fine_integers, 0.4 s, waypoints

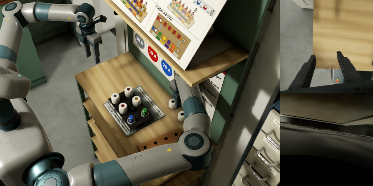R 696 -122 64, 9 -1 -100, -5 -100 0, 56. L 528 356 117, 0 0 -100, 16 -99 0, 56. Base. Camera 54 -696 1202, 37 52 -77, 81 -59 -1
69643,-12221,6351,31344,-739,1357,5625,52781,35621,11652,31302,2461,75,5606,0,0,0

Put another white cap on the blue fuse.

69689,-12314,3173,31337,-739,1126,5625,52795,35535,11625,31302,2465,75,5606,1,-1,-5
